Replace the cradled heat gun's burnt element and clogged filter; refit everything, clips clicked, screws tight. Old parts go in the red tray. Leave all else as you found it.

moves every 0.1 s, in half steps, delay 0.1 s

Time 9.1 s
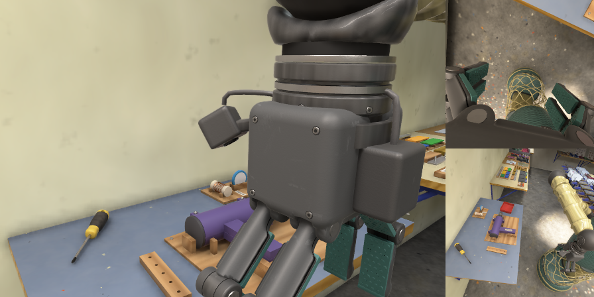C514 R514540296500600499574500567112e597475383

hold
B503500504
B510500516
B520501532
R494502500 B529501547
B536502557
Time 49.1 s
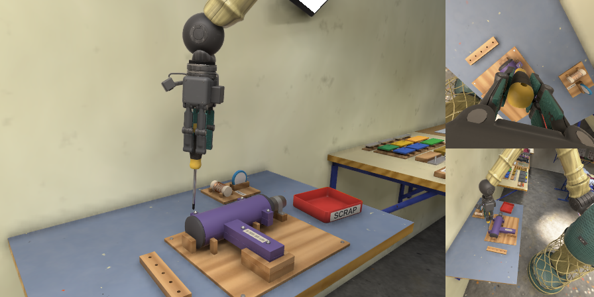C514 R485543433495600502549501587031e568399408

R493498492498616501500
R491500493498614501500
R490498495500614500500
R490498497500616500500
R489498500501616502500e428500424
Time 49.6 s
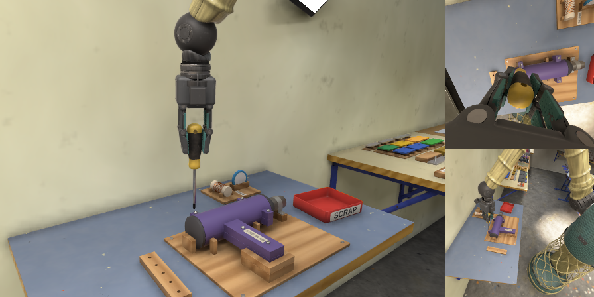C514 R483543432499600504600501498031e547393385

R491498503501614502500
R493500505500614500500
R491498505500614500500
R494498506501614502500e435524438
R496498508501616502500e440526445
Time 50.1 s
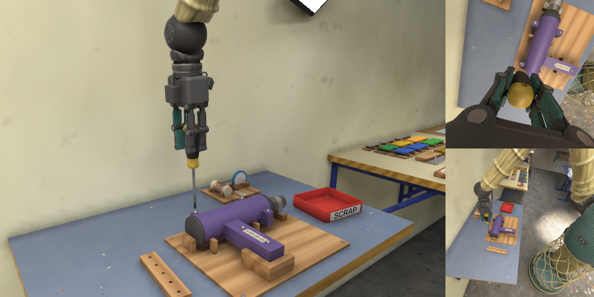C514 R481543433503600503546501411031e528397366

R500500511501616502500
R500500511500614500500
R500500506500602500500
R501498504501582502500
R503500503501552502500
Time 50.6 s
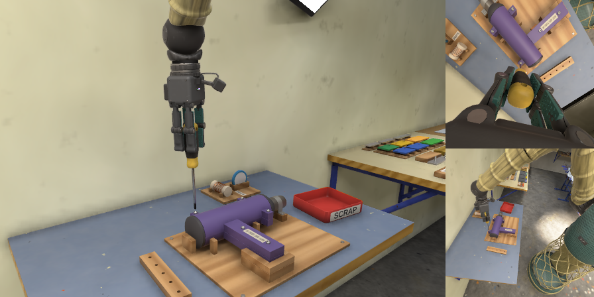C514 R481543436504600499452501412031e514405353

R503504501500522500500
R500510500
R499512498
R499510498
hold
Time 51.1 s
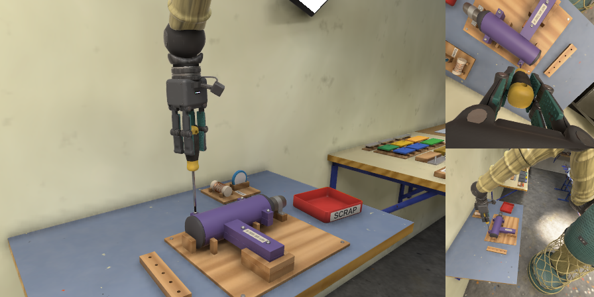C514 R481545436505600499444501417031e512408353

hold
R499502496501450502500
R499504490500400500500e551464548
R500504489500380500500
R501504491498380501500
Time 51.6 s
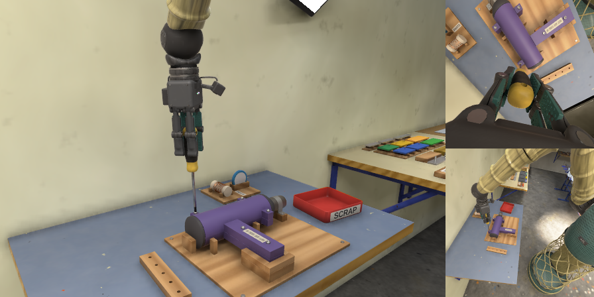C514 R480545434505600502499502400031e519402359

R504504492498380501500
R504504492498378501500
R506504492500378500500e577474579
R508504493499378503500e582480585
R511504496497378503500e585486589
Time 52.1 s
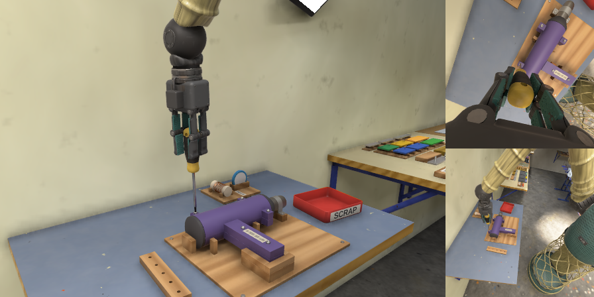C514 R482545431503600506589500455031e536395375

R510504499496378501500e587494594
R510504499498378501500e591504599
R511504500498378501500
R510504505496378501500
R509506507496378499500
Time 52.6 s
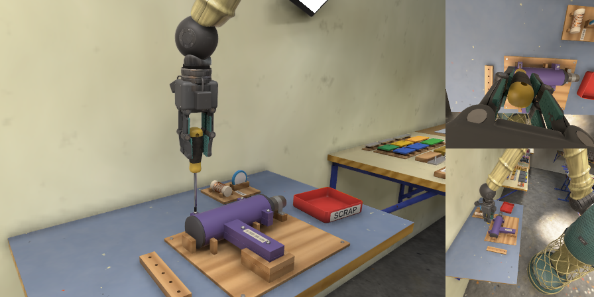C514 R485545432497600505579499561031e557395397

R508506510496378499500
R508506510497378499500e595558610
R506506511497378499500e589568606
R502506512497378499500
R500506511497380499500
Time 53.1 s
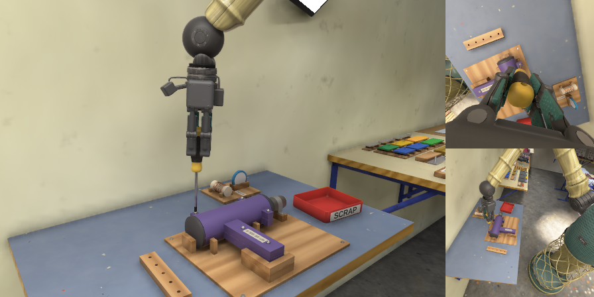C514 R486545434496600499479500598031e579409422

R497506510500384500500
R494506506500386500500e539570562
R491506505500388500500e530570555
R491508505498388501500e523564547
R491508503498388501500e518556538
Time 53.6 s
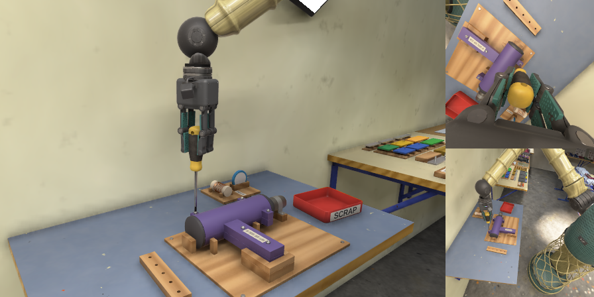C514 R484545437500600497405501531031e587425436

R491508499500390500500e509550531
R490508497500390500500e505546526
R490508495500388500500e504540522
R492508494498386501500e500538519
R494508494498398501500e504530516
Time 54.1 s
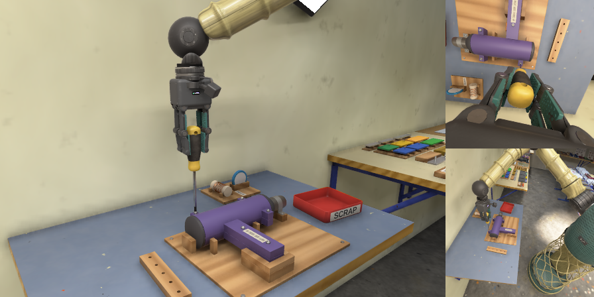C514 R482545436504600498425502434031e588435442

R497508497500442500500e501520510
R499508498501480502500e502510506
hold
hold
R498496501500500500500
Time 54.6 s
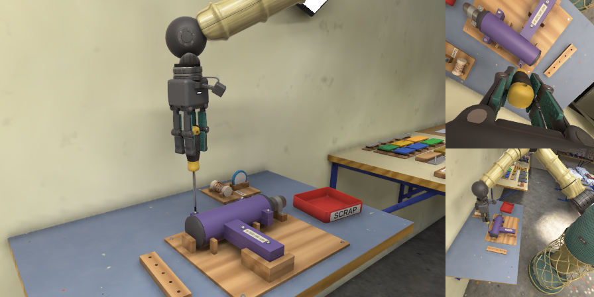C514 R481545436504600499444501417031e588437443

R499486503500508500500
R501486504500546500500
R506490504498588501500
R508494504498608501500e504476488
R510498503500610500500
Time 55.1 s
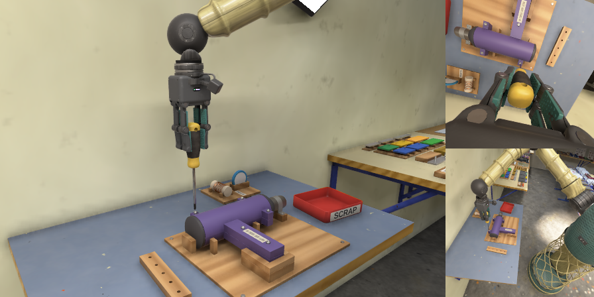C514 R482543437503600496410501457031e589433441

R511500500500608500500
R510498499501610502500e500460477
R511496494500610500500
R510496492498610501500
R508498493498610501500
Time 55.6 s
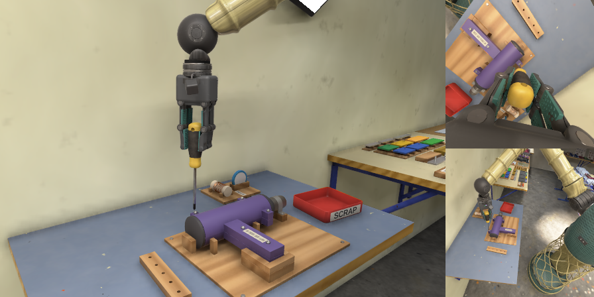C514 R485543437498600495416501555031e588421434

R506498492500610500500e475442454
R505498490500612500500
R504498488500614500500
R502498487500614500500
R497496486500616500500e435440419
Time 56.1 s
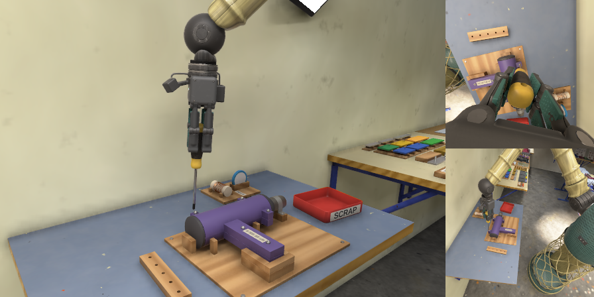C514 R486543434495600499506501600031e577404418

R496498489501616502500e430448417
R495498491501614502500e423456411
R493498492498614501500e418464408
R490498491498616501500e417474411
R489498493500616500500e418482413
